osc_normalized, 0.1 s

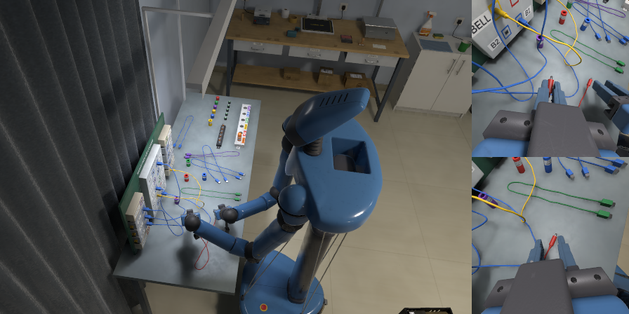R 422 -111 71, 37 -60 -71, -85 -53 1, 31. L 560 -5 140, 25 -66 -71, -93 -35 0, 11. Base. Camera 240 1045 1686, 6 -70 -71, -99 -14 5

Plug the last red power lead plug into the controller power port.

[0.015, -0.027, -0.021, -0.001, 0.000, -0.014, 0.34, 0.000, 0.000, 0.000, 0.000, 0.000, 0.000, 1.00, 0.000, 0.000, 0.000]
